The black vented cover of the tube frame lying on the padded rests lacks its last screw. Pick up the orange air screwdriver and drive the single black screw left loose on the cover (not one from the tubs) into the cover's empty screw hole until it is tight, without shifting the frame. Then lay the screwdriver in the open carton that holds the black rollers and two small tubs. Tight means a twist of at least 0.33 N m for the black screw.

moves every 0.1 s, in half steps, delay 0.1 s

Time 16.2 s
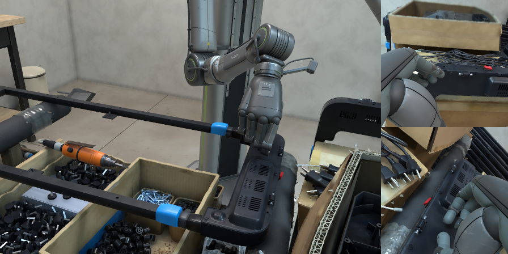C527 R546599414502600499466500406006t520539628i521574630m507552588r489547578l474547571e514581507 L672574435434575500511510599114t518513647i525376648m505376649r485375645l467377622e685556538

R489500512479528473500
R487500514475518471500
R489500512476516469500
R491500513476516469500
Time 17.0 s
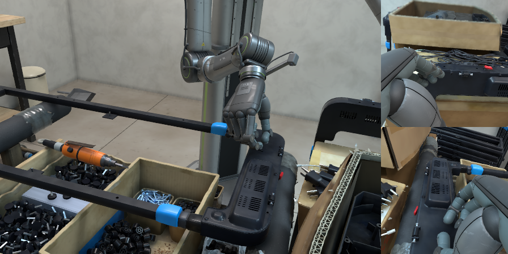C527 R545599416532590470440494420006t520539628i521574630m507552588r489547578l474547571e510585525 L672574435434575500511510599114t518513647i525376648m505376649r485375645l467377622e685555538

R491502513474516466500
R491504513474516468500
R491504513476516469500
R493504513476516469500
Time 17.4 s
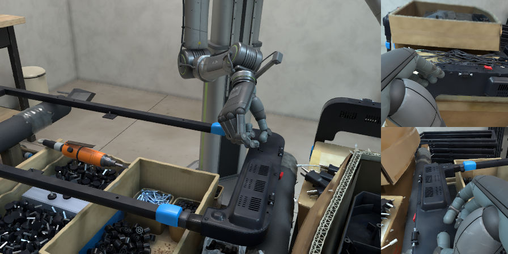C527 R544599417544576453431495428006t520539628i521574630m507552588r489547578l474547571e507585537 L672573435434575500511510599114t518513647i525376648m505376649r485375645l467377622e685555538

R493504513476516469500
R494504511477516471500
R494502509484512480500
hold
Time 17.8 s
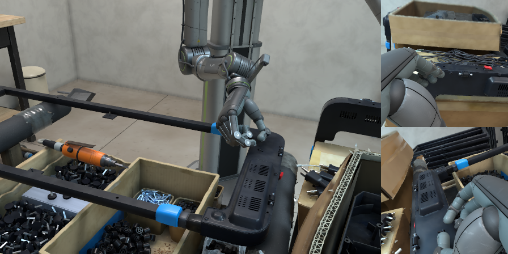C527 R544599418552560439424499435006t520539628i521574630m507552588r489547578l474547571e507585547 L672573435434575500511510599114t518513647i525376648m505376649r485375645l467377622e685555538

R500498502
hold
hold
R498498500500498500500
R499500496500492498500
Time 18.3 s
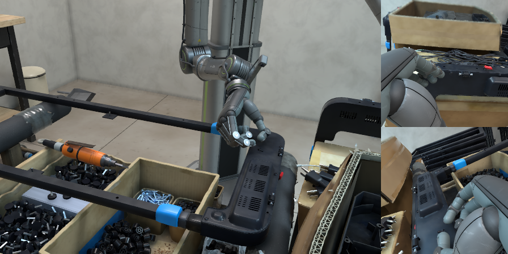C527 R544599418552557437423500436006t520539628i521574630m507552588r489547578l474547571e508585549 L672574435434575500511510599114t518513647i525376648m505376649r485375645l467377622e685555538

R500500492500486498500
R500500488500482498500
R498502489500484500500
R499508494
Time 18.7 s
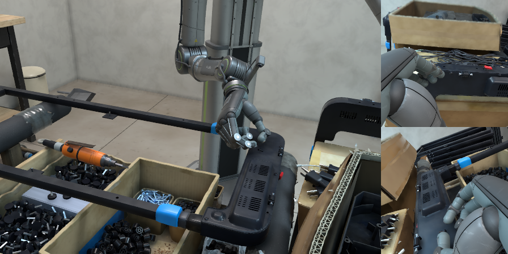C527 R544599417557557440427500431006t520539628i521574630m507552588r489547578l474547571e503585547 L672573435434575500511510599114t518513647i525376648m505376649r485375645l467377622e685555538

R498510500
hold
R500504502
R500504502
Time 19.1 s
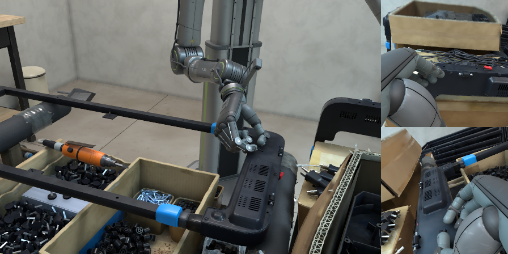C527 R544601416559557443430500428006t520539628i521574630m507552588r489547578l474547571e500585546 L672574435434575500511510599114t518513647i525376648m505376649r485375645l467377622e685555538

R500504502
R500504502
R498504502
R498506502
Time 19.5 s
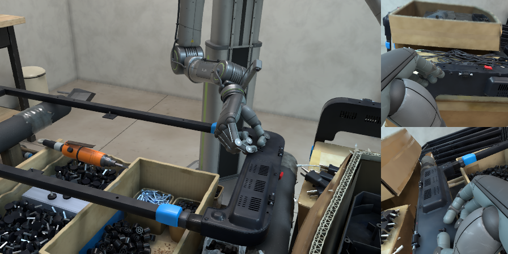C527 R544601416559557443430500428006t520539628i521574630m507552588r489547578l474547571e500585546 L672574435434575500511510599114t518513647i525376648m505376649r485375645l467377622e685555538

hold
R500498502
hold
Rt500499501
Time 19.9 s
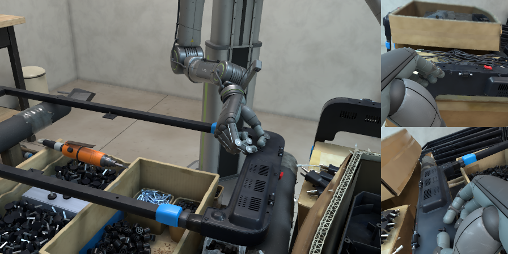C527 R544602416559557443430500428006t521539628i521574630m507552588r489547578l474547571e500585546 L672573435434575500511510599114t518513647i525376648m505376649r485375645l467377622e685555538

hold
hold
hold
hold
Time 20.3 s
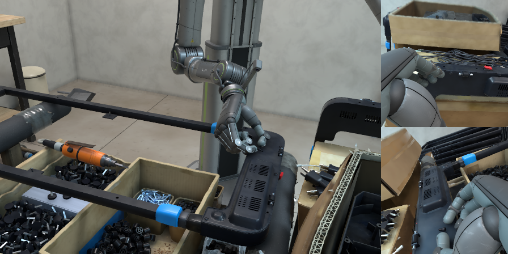C527 R544601416559557443430500428007t521538628i521574630m507552588r489547578l474547571e500585546 L672573435434575500511510599114t518513647i525376648m505376649r485375645l467377622e685555538

R498498502i500499499
hold
Rt500500499
hold
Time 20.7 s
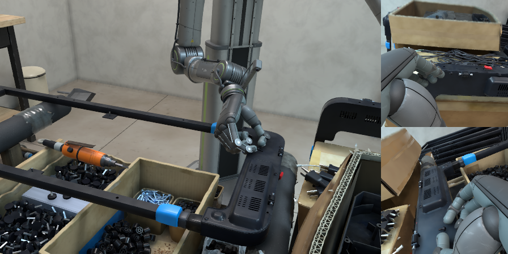C527 R544601416559557443430500428007t521538629i521573629m507552588r489547578l474547571e500585546 L672573435434575500511510599114t518513647i525376648m505376649r485375645l467377622e685555538

hold
hold
Rt500503500i500497500
R500498500t500504500i501496500
Ri501496500
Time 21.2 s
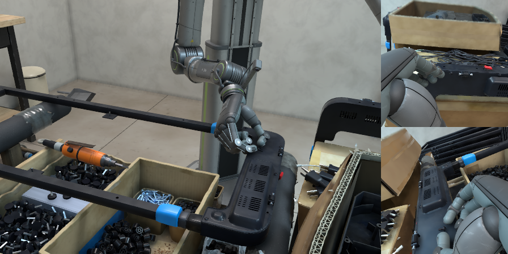C527 R544601416559557443430500428005t521539628i521572629m507552588r489547578l474547571e500585546 L672573435434575500511510599114t518513647i525376648m505376649r485375645l467377622e685555538

Rt500503500i501496500
Rt500503500i500496500
Ri500496500
Rt500503500i500496500
